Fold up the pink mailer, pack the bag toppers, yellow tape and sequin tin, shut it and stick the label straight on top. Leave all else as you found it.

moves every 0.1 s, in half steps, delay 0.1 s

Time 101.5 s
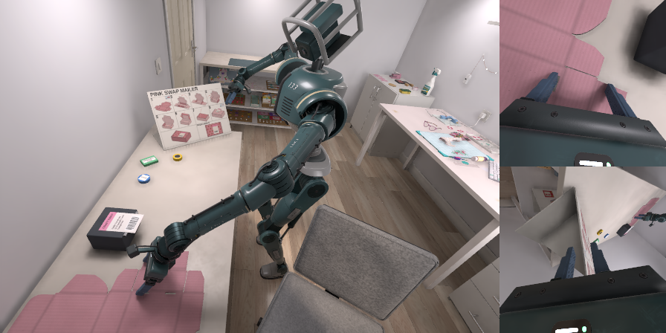C537 R479640592463563432553454429030e562567628 L440677340447584491482499598089e530599373

L542508512498490496500
L559508515499486497500
L567508518499484497500
L567508521499484497500e544460475
L565510524499484497500
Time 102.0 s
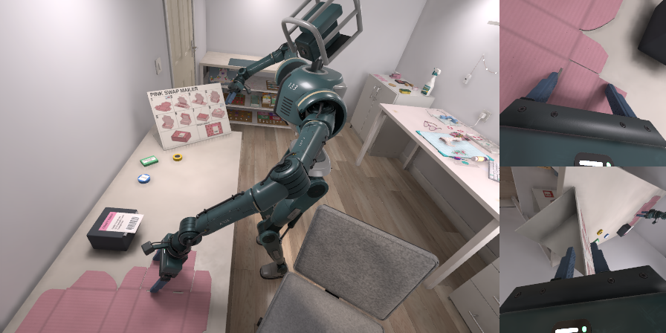C537 R478640592463563432553454429030e563567628 L450677343448584485472500596089e540591367

L563510527500484496500
L562510529500484496500e547498485
L559508534499484497500e551502487
L556508539500484496500
L551508543500484496500
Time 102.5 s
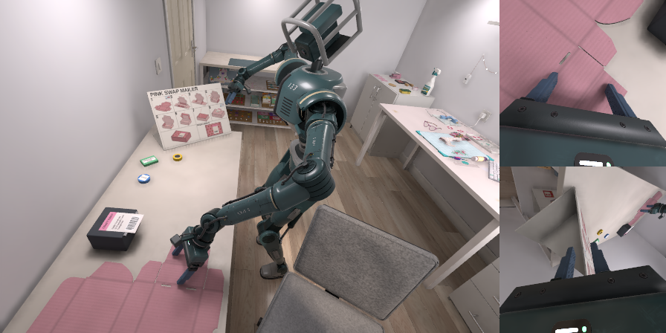C537 R478640592463563432553454429030e563567628 L465677349451584477457500590089e553587362

L547508546502486497500
L545508549502488497500
L540508553502488497500
L534508559502488497500
L527508562502490497500
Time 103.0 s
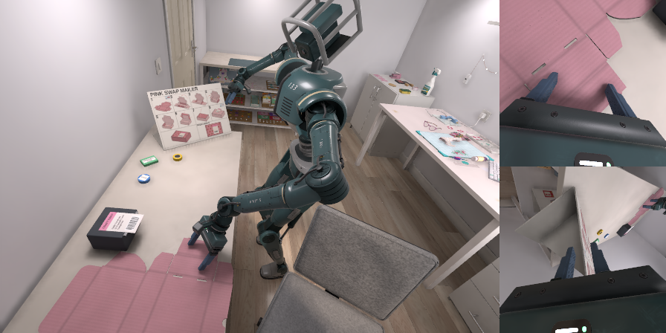C537 R478640592463563432553454429030e563567628 L477677362455584470444500583089e560587361

L521508565502494497500
L518506565501496498500
L517506567501496498500
L514506568
L513506567502496497500e467508508
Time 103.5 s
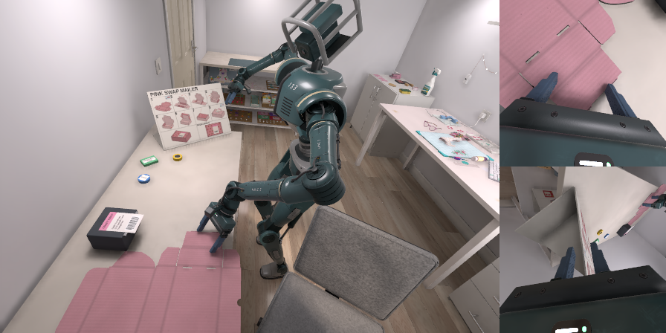C537 R478640591463563432553454429030e563567628 L481677376457584467440500580090e557589361

L511506561504496498500e466508509
L505504541504498500500e480506506
L503504518e494500501
hold
hold
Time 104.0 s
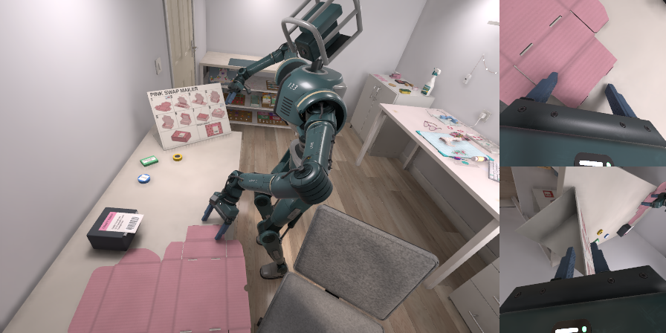C537 R478640592463563432553454429030e563567628 L483678387459584465438502578090e551590363

hold
L496474488504502500500
L486450465504508500500
L470458432502516501500
L459482404501522498500
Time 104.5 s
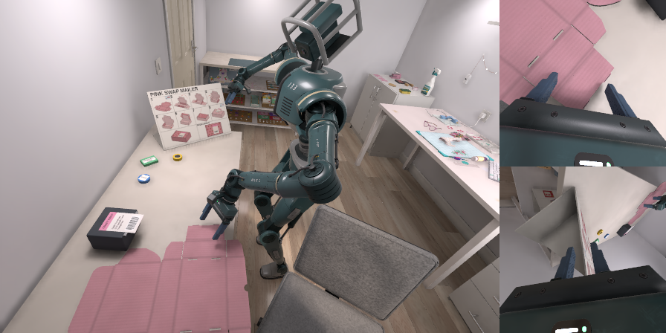C537 R478640592463563432553454429030e562567628 L481671382457585469442500581090e556587361

L455494390501526498500
L454496389501526498500
L455496390501526498500
L455496390498526499500
L460496395498526499500
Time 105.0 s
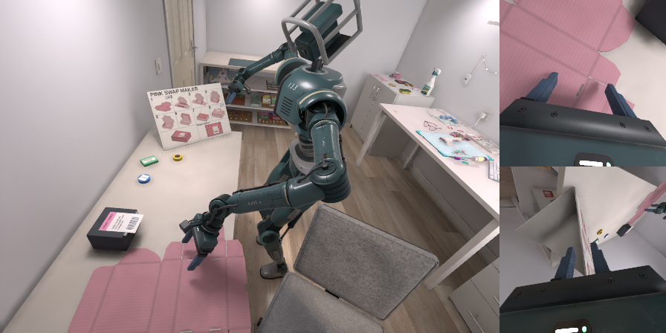C537 R478640592463563432553454429030e563567628 L469670352453586481462500592090e561585360

L462496401499524497500
L465498412498520499500
L467500421498518499500
L472502424501518498500
L479516442500514500500
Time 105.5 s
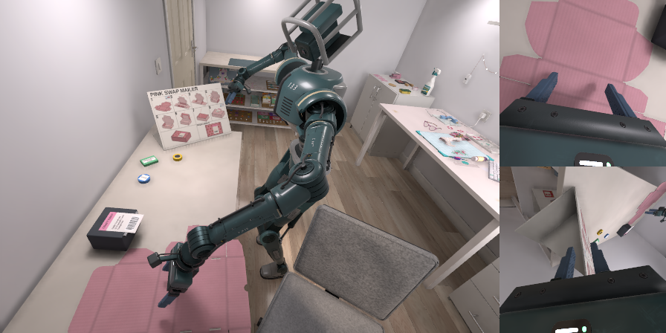C537 R478640592463563432553454428030e563566628 L459669328451587490481500598090e549589363

L488534467500508500500
L495544485
L499544494
L502530497
L501512498
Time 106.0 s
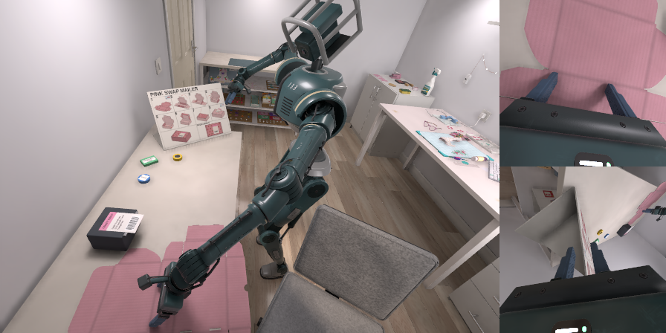C537 R478640592463563432553454429030e563566628 L457677322450586494486499599089e537600370

L503512499498500499500
hold
hold
L528508501499498497500
L556506504499496497500
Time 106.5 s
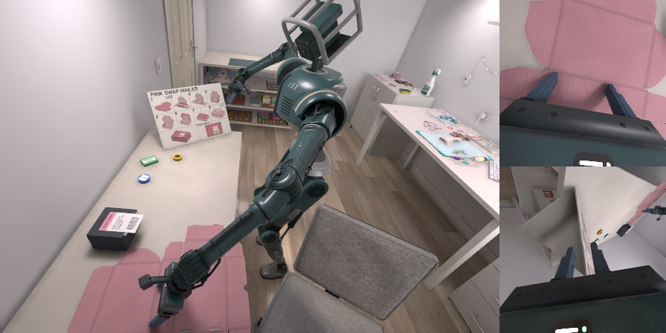C537 R478641592463563432553454429030e562567628 L457677322449586493486500599089e537601370

L585506508499496497500
L598506509499494497500
L601506511499494497500
L592506510499496497500
L560506506499498497500
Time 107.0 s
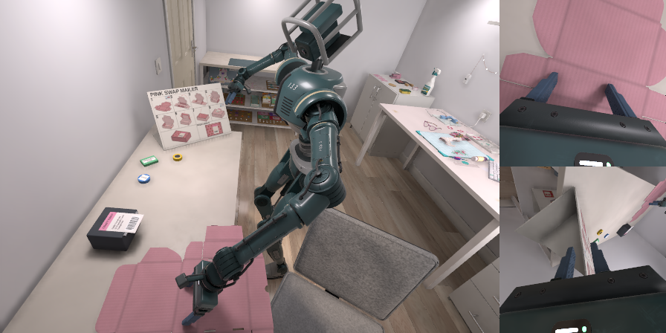C537 R478640592463563432553454429030e562567628 L479677324450586490480500598090e559591361

L524506503
hold
hold
hold
R513480520e518492497 L505506541500498496500
R528464531502494501510e535492496 L504506580501496494500
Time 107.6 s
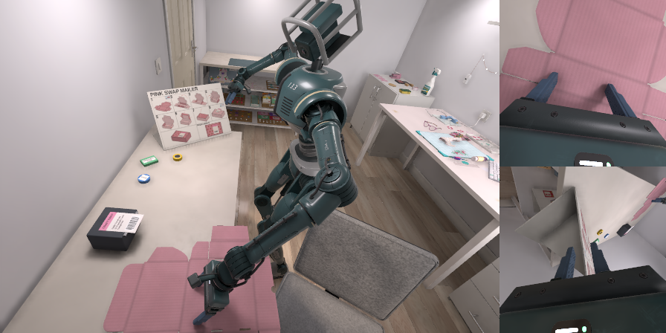C537 R478640592463563432553454429030e562567628 L484677324450586490480500598089e565588360

R545478500504472505500e529506499 L502506598503494492500
R556506455506448509500e508514503 L502506595503494492500
R560526427507438511500e488518504 L499506596503494492500
R559534417507436511500 L501506597504494493500
R556536414509434512500 L501506597503494495500
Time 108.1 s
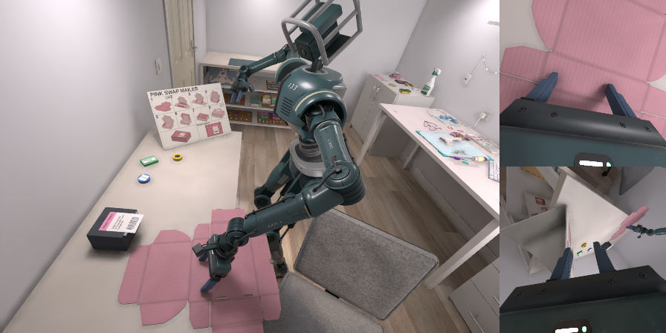C537 R491639586482565426575461447040e567568628 L484678347456589488474500597089e569586360

R551534418508434514500 L503506598504494493500
R540532424508436517500 L501506597504494493500
R532530430509438520500 L501506597504494493500e468508502
R526528431508438521500 L501506597504494493500e463506503
R522526434507438523500 L502506595504494493500
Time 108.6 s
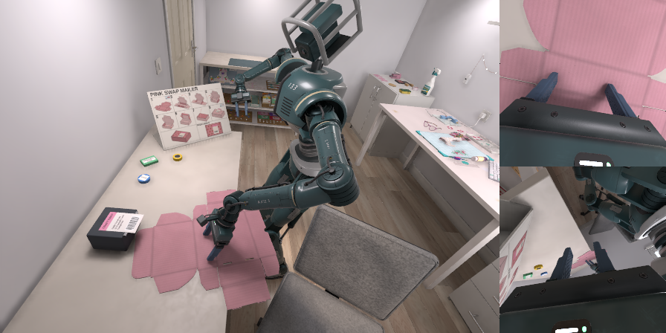C537 R503648565517571432597476499040e556577629 L484678372462592487468500595090e565587360

R516526437507438523500 L504506596506494494500
R509526437509438524500 L504506596506494494500
R494526437509438527500 L504506596504494493500
R480524438510440530500 L502506595504494493500
R470522439510442530500 L502506595506494494500
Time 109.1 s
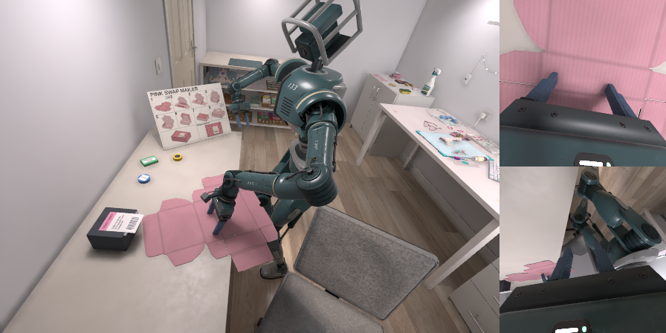C537 R506655547534582454584496554040e539593625 L484678397468594487462500593090e553591362

R465520438509442531500 L502506595506492494500
R459518437509442531500 L502506595504492493500e431522532
R453516435509444534500 L502506595504494493500
R443510432510446537500 L500506594506494494500
R438504426510448537500 L503506594504494493500
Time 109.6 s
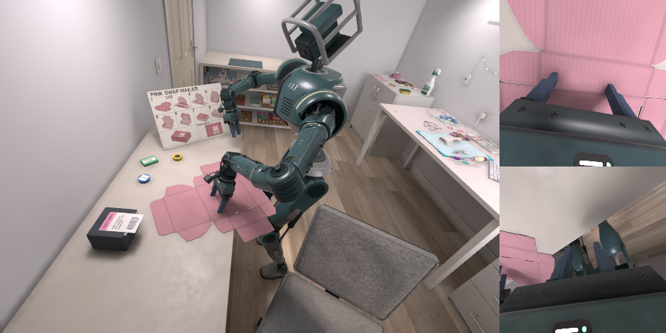C537 R496661530526594480541508591040e516608608 L484678423474596487456500590089e535598370

R432498424511450540500 L503506594504494493500
R430496423511452540500e437494416 L501506593503494495500e438524558
R428494422509452539500e443488417 L503506594503494495500e441522565
R432494427508454536500e455488425 L503506586503494495500e449522563
R458496455504472524500 L502504553
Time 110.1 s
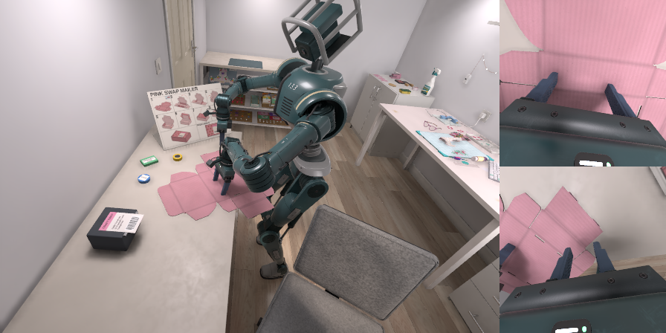C537 R478660509496600496491504600040e497609585 L484678448480597488451500587089e518605386

R486498484 L500504519
R500500500499500502500 L502504504501500498500
R500502500500500500500 L502504501
R500502500
hold
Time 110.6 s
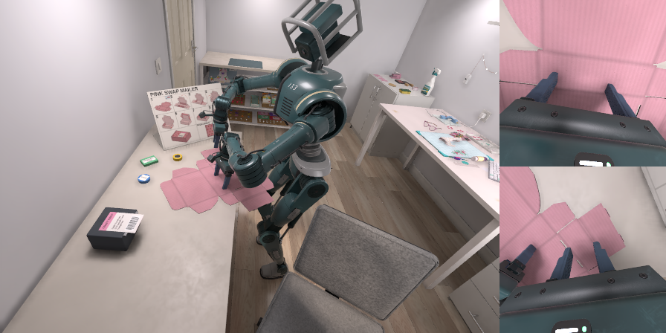C537 R472660504486599497479500598040e494608579 L484678455482598489450500586089e514607391

hold
hold
R493538489499490502500
R488574478499480506500
R490576482499480506500
R495562490498486503500
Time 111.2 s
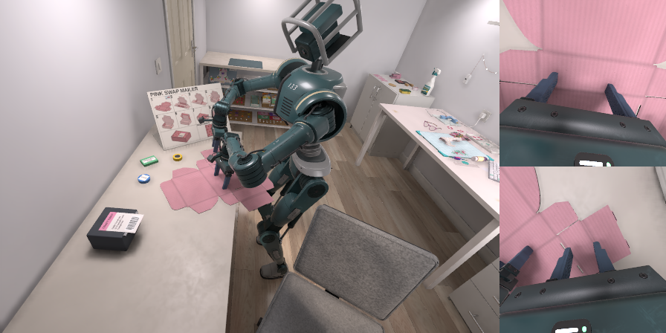C537 R471668501485599496471500596040e494611577 L484678455482598489450500586089e514607391

R499552494
R499542497
R500526500
hold
hold
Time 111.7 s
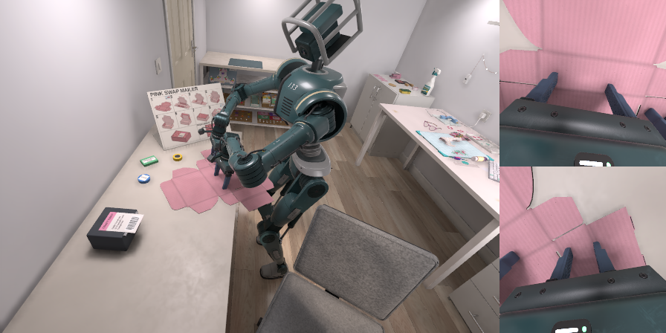C537 R470679500483598494466500594040e496616575 L484678455482598489450500586089e514607391

R499510502
R498508499 L499504497
R496506491500504500500 L492504486500504500500
R495506478500508500500e493500477 L484504473500508500500
R492508464498512499500e491502466 L473504460500510500500
R491508457498514499500 L467504451499514502500
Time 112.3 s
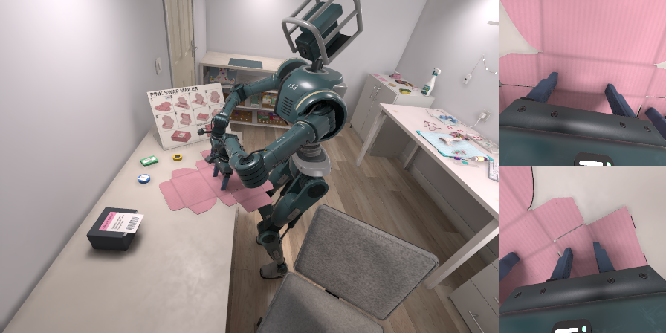C537 R470679497483598495469499595040e496616573 L482678452482598490453500588089e515606389

R492508453498516499500 L464506445499516502500
R492508453498516499500 L462506443500516500500
R492508453500516500500 L463506446500514500500
R491508454500516500500 L463506449500514500500
R487508457498516499500 L461506450500514500500
